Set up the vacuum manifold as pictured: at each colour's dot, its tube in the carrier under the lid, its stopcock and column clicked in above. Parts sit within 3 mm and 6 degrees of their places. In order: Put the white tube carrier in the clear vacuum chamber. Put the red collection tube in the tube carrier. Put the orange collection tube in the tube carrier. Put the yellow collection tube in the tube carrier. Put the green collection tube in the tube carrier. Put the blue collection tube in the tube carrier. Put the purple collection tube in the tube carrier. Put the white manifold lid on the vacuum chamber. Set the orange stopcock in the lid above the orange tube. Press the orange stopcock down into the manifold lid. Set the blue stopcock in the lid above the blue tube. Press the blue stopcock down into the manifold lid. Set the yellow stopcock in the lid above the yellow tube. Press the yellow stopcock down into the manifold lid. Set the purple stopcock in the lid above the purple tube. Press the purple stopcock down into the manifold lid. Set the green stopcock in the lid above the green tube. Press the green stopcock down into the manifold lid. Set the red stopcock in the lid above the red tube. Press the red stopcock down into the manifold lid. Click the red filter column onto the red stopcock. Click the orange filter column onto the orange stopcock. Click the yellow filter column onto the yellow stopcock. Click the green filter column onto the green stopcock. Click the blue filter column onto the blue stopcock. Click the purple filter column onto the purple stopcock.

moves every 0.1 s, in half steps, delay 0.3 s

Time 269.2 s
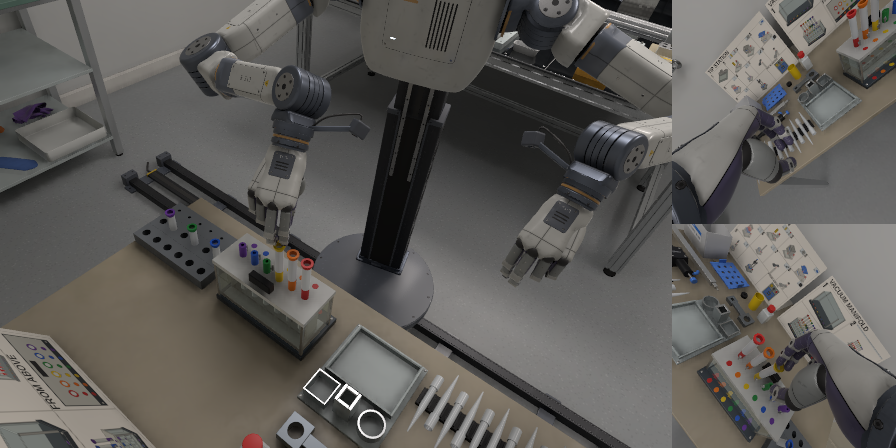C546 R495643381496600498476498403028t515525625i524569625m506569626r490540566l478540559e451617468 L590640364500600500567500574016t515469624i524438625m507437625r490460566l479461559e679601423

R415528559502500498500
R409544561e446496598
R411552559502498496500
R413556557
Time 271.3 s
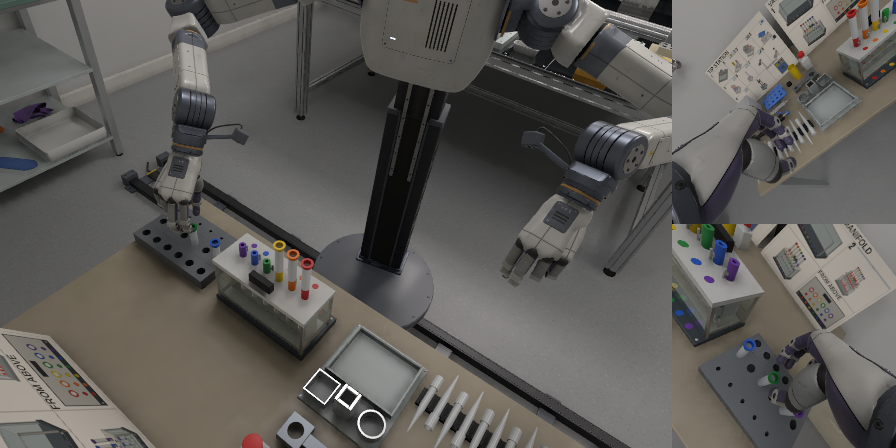C546 R444677416500600500478500402034t515522625i524571625m506572626r490540566l478540559e431613519 L590641364500600500567500574016t515469624i524438625m507437625r490460566l479461559e679601423

R500508500t500504500i500494500m500494500
Rt500505500i500494500m500494500
Rt500505500i500494500m500494500
Rt500505500i500494500m500494500
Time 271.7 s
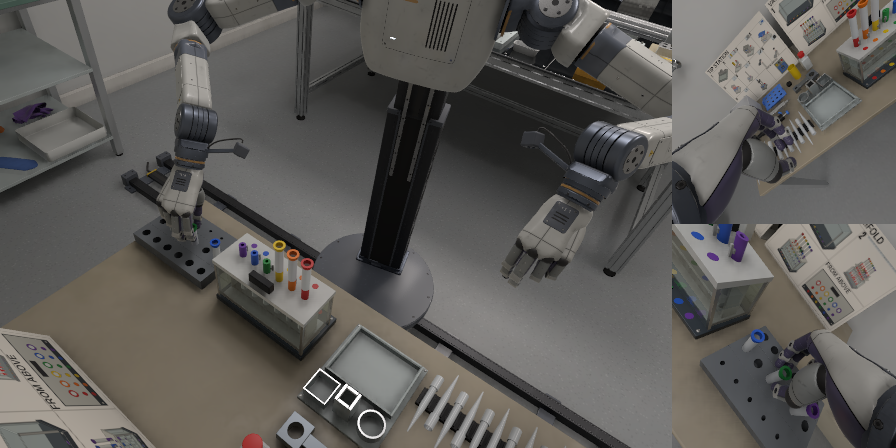C546 R444685416500600500478500402019t515530625i524564626m506563626r490540566l478540559e432615518 L590641364500600500567500574016t515469624i524438625m507437625r490460566l479461559e679601423

Rt500502499i500498499m500498499
Rt500507498i499497499m500497498r500500499
Rt501513496i498495498m500495497r500500497l501500498
Rt501516494i498493497m500493496
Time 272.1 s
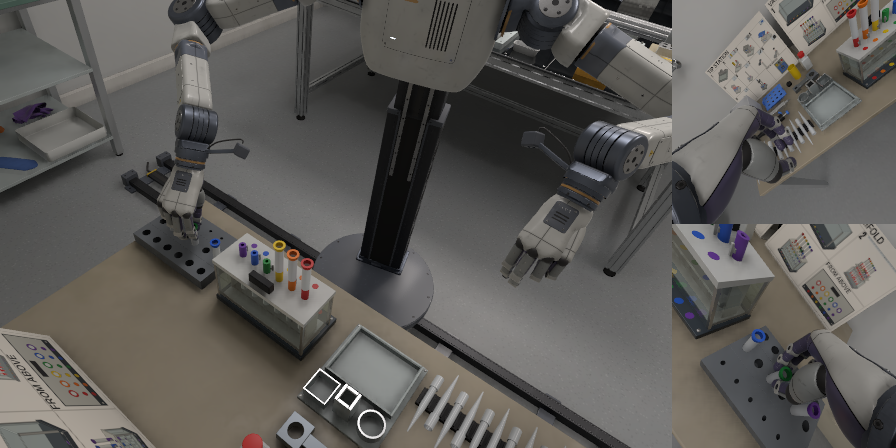C546 R444685416500600500478500402009t515533625i524558626m506557626r490540566l478540559e432615518 L590641364500600500567500574016t515469624i524438625m507437625r490460566l479461559e679601423

Rr500500497l501501497
Rt501515495i499492497m499492496r500500497
Rl500500498
Rr500500497l500500498
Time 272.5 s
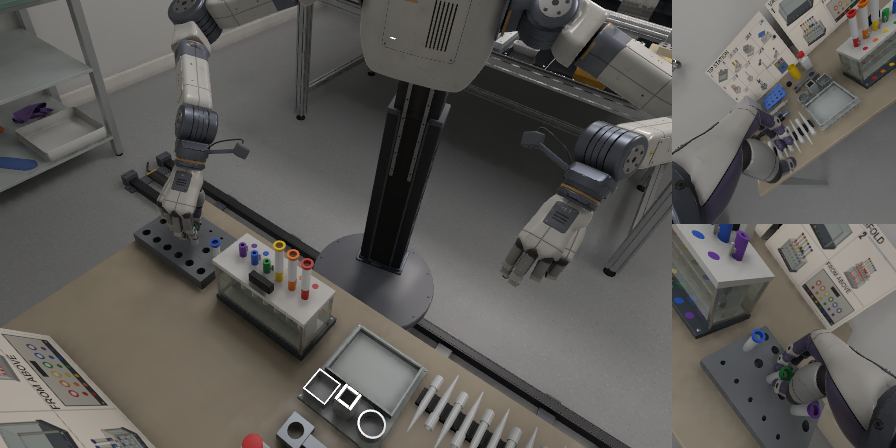C546 R444685416500600500478500402007t515535624i524558626m506557626r490540564l479540558e432615518 L590641364500600500567500574016t515469624i524438625m507437625r490460566l479461559e679601423

hold
Rm500492497r500501497l500501498
R500488500
R500468500
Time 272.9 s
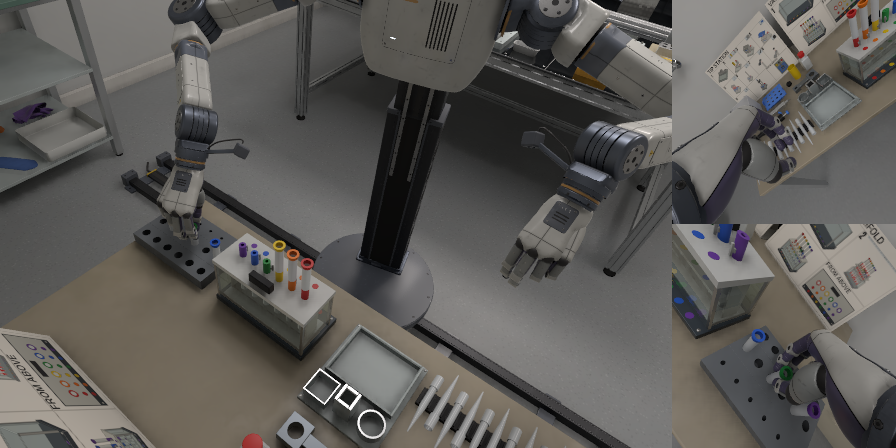C546 R444685416500600500478500402007t515535624i524557625m506557625r490540561l479540555e432615518 L590641364500600500567500574016t515469624i524438625m507437625r490460566l479461559e679601423

R504442494r500501498l500501498
R515420487
R532410475
R547412462r500501499
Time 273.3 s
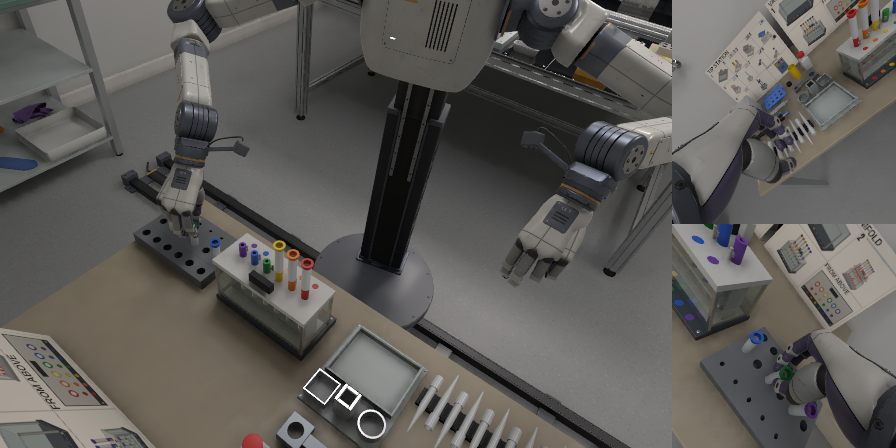C546 R444682416500600500478500402007t515535624i524557625m506557626r490541558l478541553e432614519 L590641364500600500567500574016t515469624i524438625m507437625r490460566l479461559e679601423

R560422451502502500500
R567428445
R573436444
R575442440e521508411
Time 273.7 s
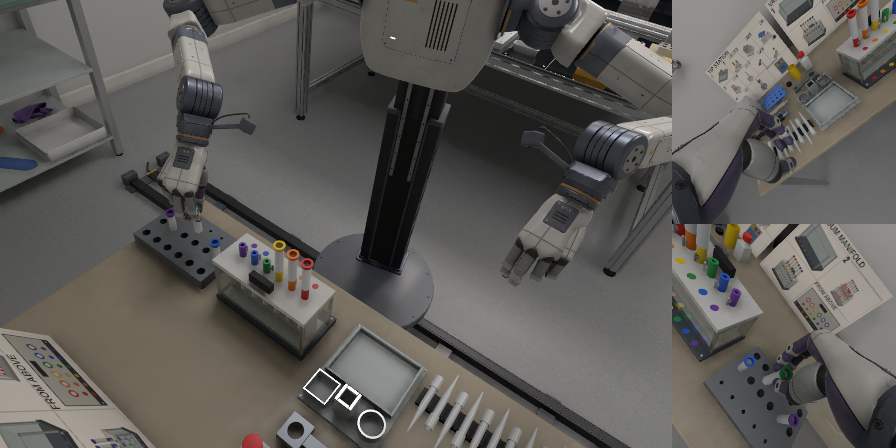C546 R450665411500600500478500402007t515535624i524557625m506557626r490542556l478542551e431612515 L590640364500600500567500574016t515469624i524438625m507437625r490460566l479461559e679601423

R579448438e528504406
R579452436
R582462434498502500500
R586472433
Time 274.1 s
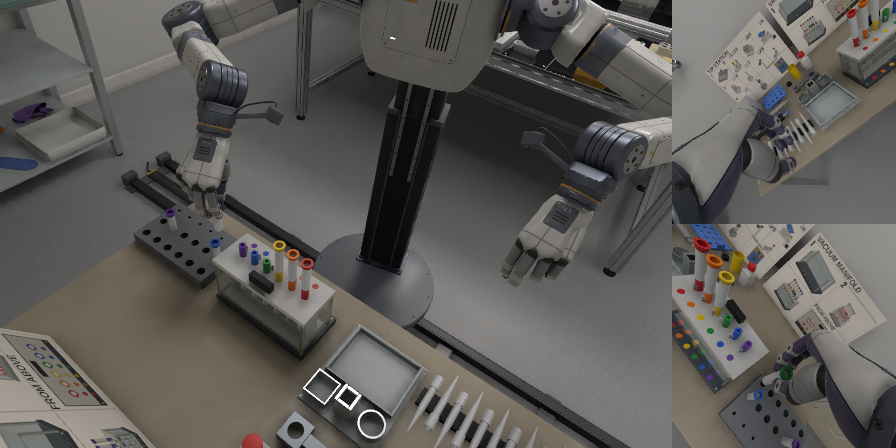C546 R464652400500600500477500403007t515535624i524557625m506557626r490542556l478542551e434614499 L590641364500600500567500574016t515469624i524438625m507437625r490460566l479461559e679601423

R575490442
R554514458
R530522476
R511514491
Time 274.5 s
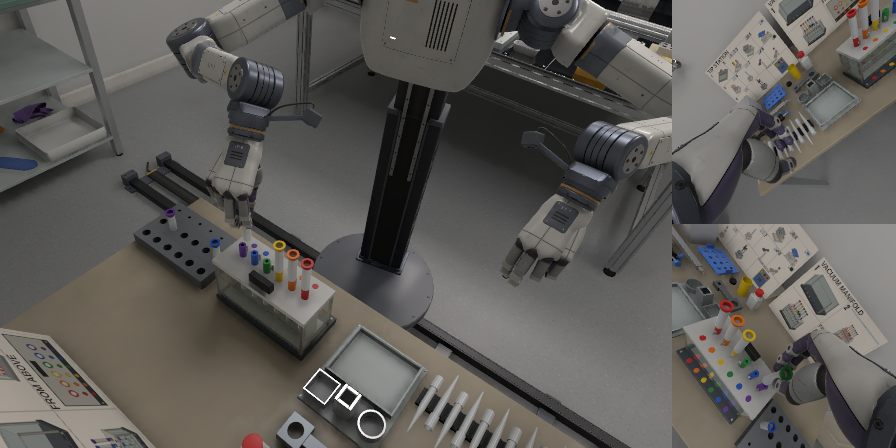C546 R480644386500600500476500403007t515535624i524557625m506557626r490542556l478542551e442616479 L590641364500600500567500574016t515469624i524438625m507437625r490460566l479461559e679601423

R502504498
hold
hold
hold
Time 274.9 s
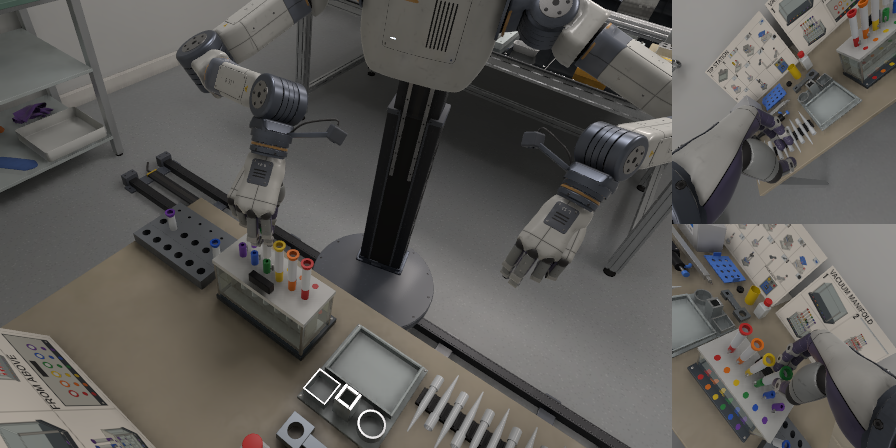C546 R488647380500600500476500403007t515535624i524557625m506557626r490542556l478542551e448618472 L590641364500600500567500574016t515469624i524438625m507437625r490460566l479461559e679601423

R500504500500500502500
R500508500
R500512500500498502500
R500512500
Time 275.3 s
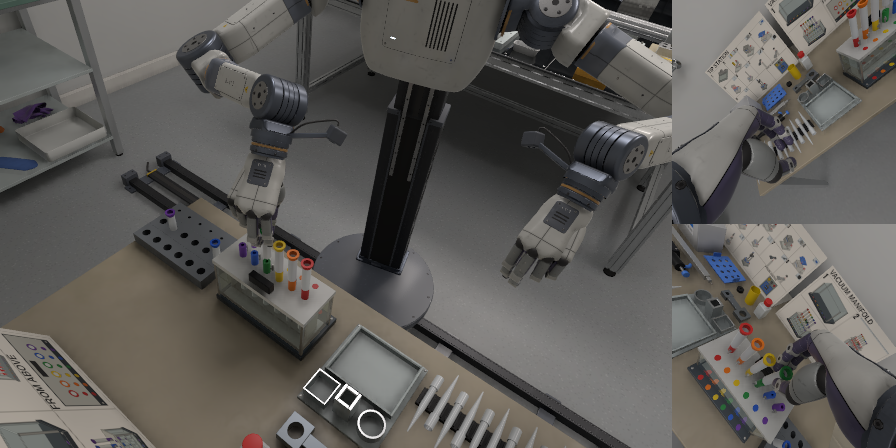C546 R488647380500600499476499403007t515535624i524557625m506557626r490542556l478542551e448618472 L590641364500600500567500574016t515469624i524438625m507437625r490460566l479461559e679601423

R500512502
R500512500
hold
R500502500
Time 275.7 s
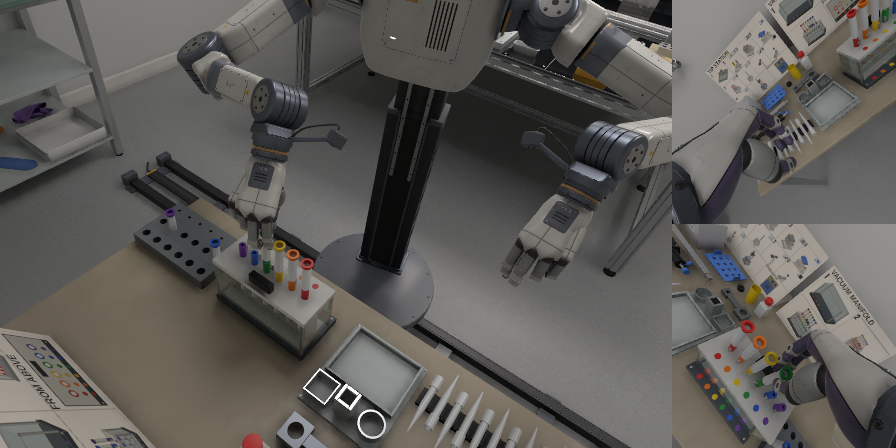C546 R487648380499600499477499403007t515535624i524557625m506557626r490542556l478542551e448618472 L590641364500600500567500574016t515469624i524438625m507437625r490460566l479461559e679601423

hold
hold
hold
Rt501507498i499496499m500496498
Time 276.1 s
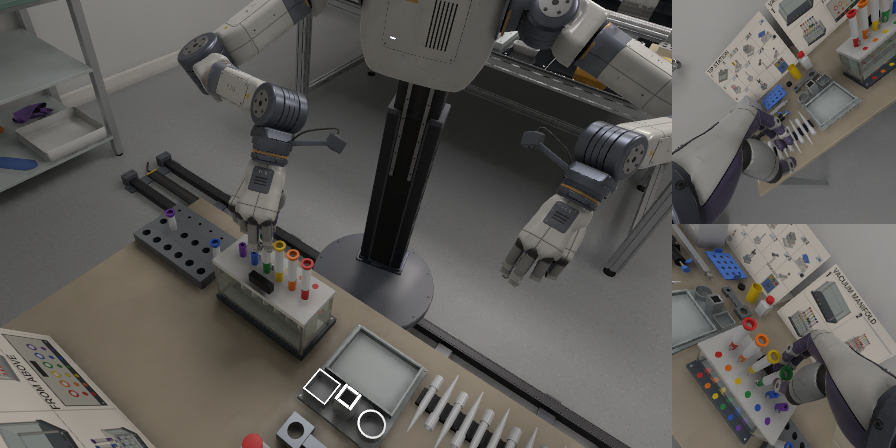C546 R487650380499600499477499403007t515535624i524557625m506557626r490542556l478542551e448619473 L590641364500600500567500574016t515469624i524438625m507437625r490460566l479461559e679601423

R500502500t500501500i500499500m500499500
Rt500498500i500502500m500502500
Rt500496500i500504500m500504500
Rt500490499i501511499m500512499r500499502l500499501
Rt500491500i500511500m500513499r500497503l501498505
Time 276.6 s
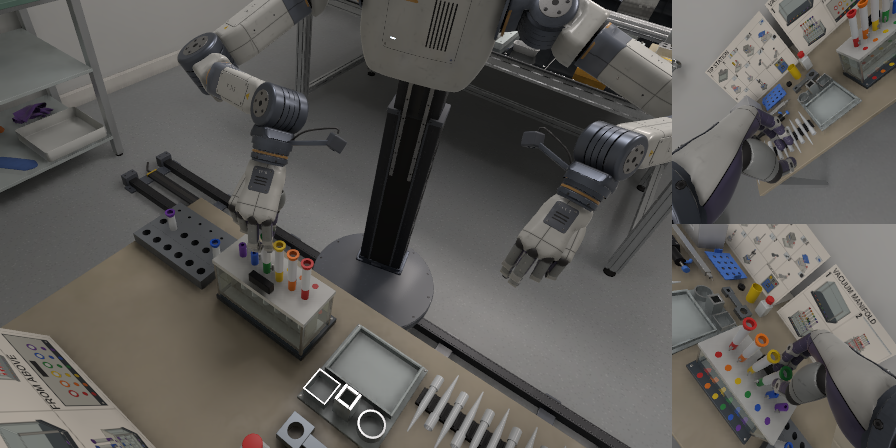C546 R487650380499600499477499403008t515534625i525557626m506557626r490542556l478542551e448619473 L590641364500600500567500574016t515469624i524438625m507437625r490460566l479461559e679601423

Rt500495500i499507500m500507500r500498506l500499503
Rl501499505
R500498500r500500503l500499504
R500494500i500499500m500499500r500500502
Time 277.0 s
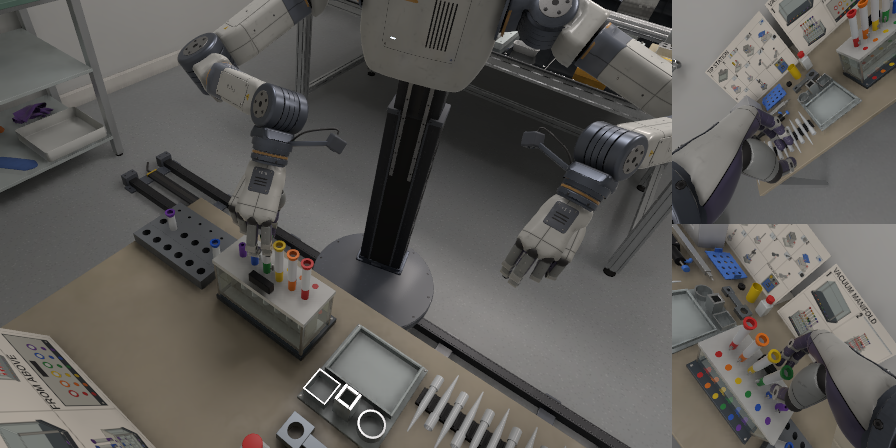C546 R487651380499600499477499403029t515525624i525568625m506569625r490540558l478540554e448619473 L590641364500600500567500574016t515469624i524438625m507437625r490460566l479461559e679601423

R500490500r500500502l500499502
R500484500r500500502
R500476500r500500502l501500501e492484495
R500466500r500500502
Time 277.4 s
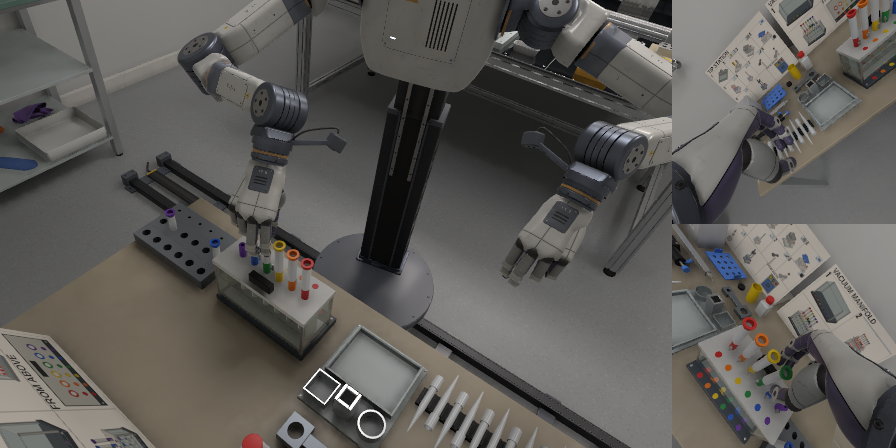C546 R487650380499600499477499403029t515525624i524568625m506569626r490540563l478539558e448619473 L590641364500600500567500574016t515469624i524438625m507437625r490460566l479461559e679601423

R501468510
R506478525
R506494529
R504504520
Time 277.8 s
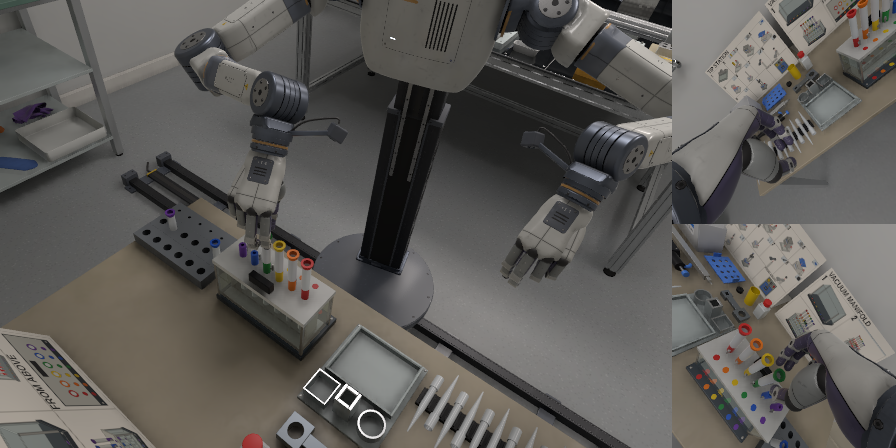C546 R487645380498600499477499403028t515525624i524568625m506569625r490540565l479539559e447617472 L590641364500600500567500574016t515469624i524438625m507437625r490460566l479461559e679601423

R501512508
R502518502
R500520498
R498524498
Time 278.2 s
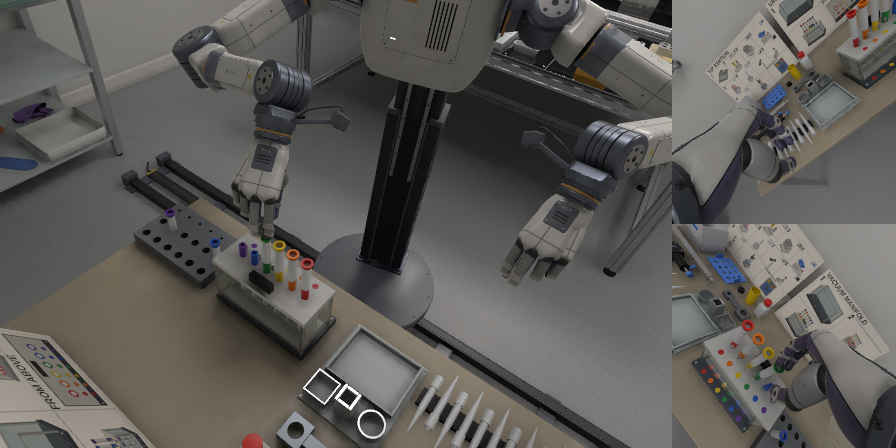C546 R488643385499600499477499403028t515525624i524568625m506569625r490540566l479539559e446616474 L590640364500600500567501574016t515469624i524438625m507437625r490460566l479461559e679601423

R498526500i500502501
Ri500503501
R498518502
R498508502i500504501m501503501
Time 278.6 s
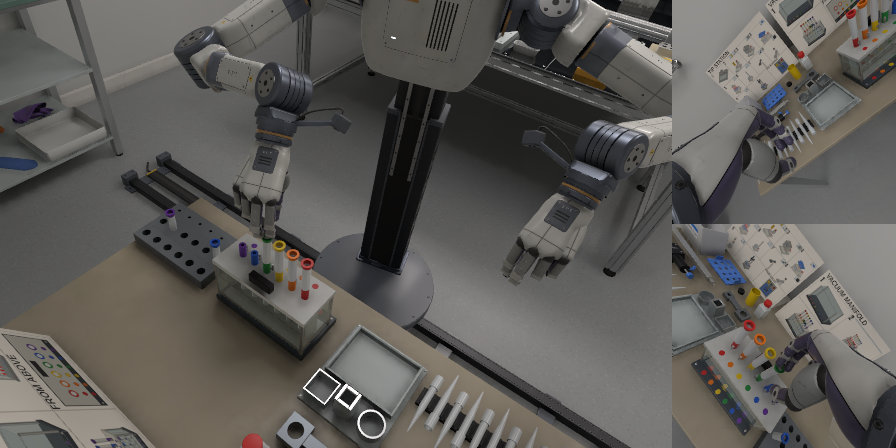C546 R489644385498600497477497403027t515525624i524566625m506567624r490540566l479539559e446617474 L591640364499600500567501574016t515469624i524438625m507437625r490460566l479461559e679601423

R498500504
R498494502m500502501
R500490500i500502501m500501501
Rm500499500
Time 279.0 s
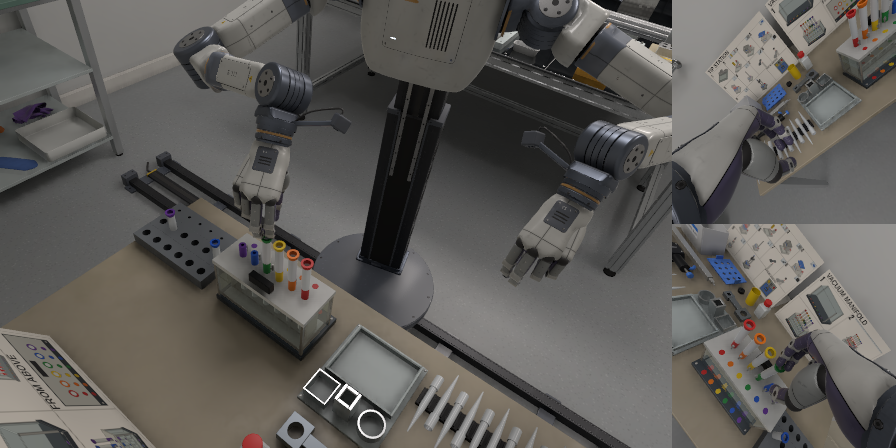C546 R489644385499600498477498403028t515525624i524568625m506568625r490540566l479539559e446617474 L591641364500600500567501574016t515469624i524438625m507437625r490460566l479461559e679601423

Ri500499500
Ri500498499
hold
R496500502t500496500i500503500m500504500
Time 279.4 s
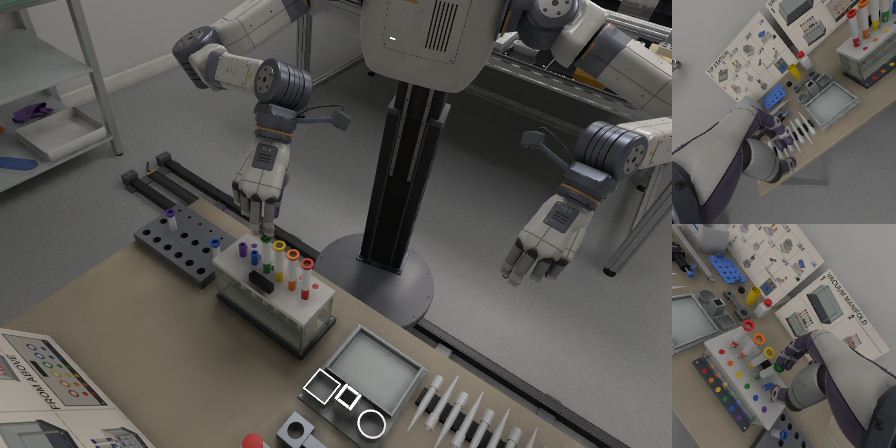C546 R489643385499600499477499403030t515525624i524570626m507569626r490540566l479539559e446616474 L590641364500600500567500574016t515469624i524438625m507437625r490460566l479461559e679601423

R479498514
R460498527
R443518537
R434544545
R432564547e465504581
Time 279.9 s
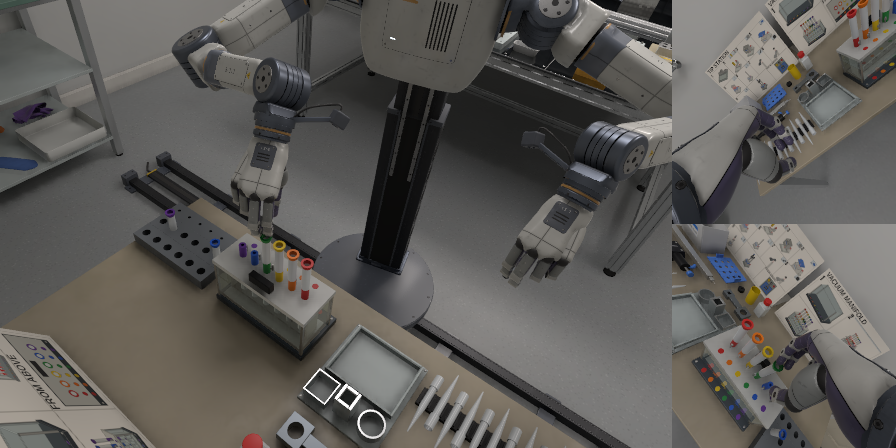C546 R487643386499600499477499403034t515522624i524571625m507572625r490540566l479539559e445616475 L590641364500600500567500574016t515469624i524438625m507437625r490460566l479461559e679601423

R434566543500500498500
R439572539
R443576539502498498500
R445578538
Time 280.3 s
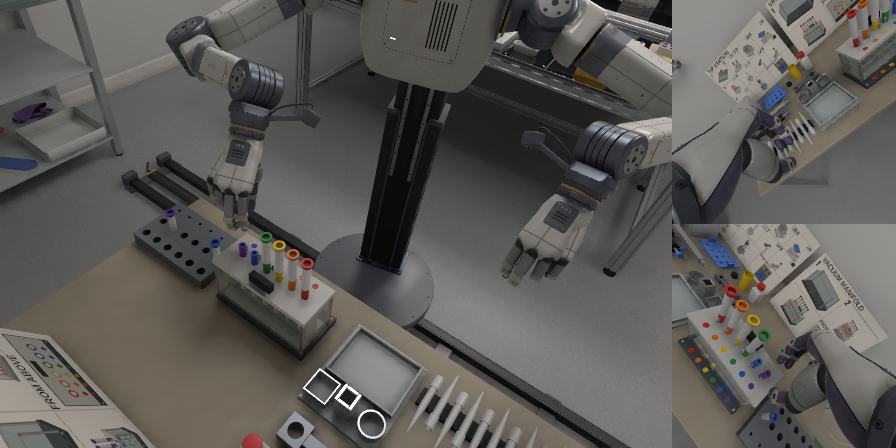C546 R475650394499600499477499403036t515521624i524572626m507573625r490540566l479539559e438617489 L590640364500600500567500574016t515469624i524438625m507437625r490460566l479461559e679601423

R449578534
R464570523
R477554514
R492530505
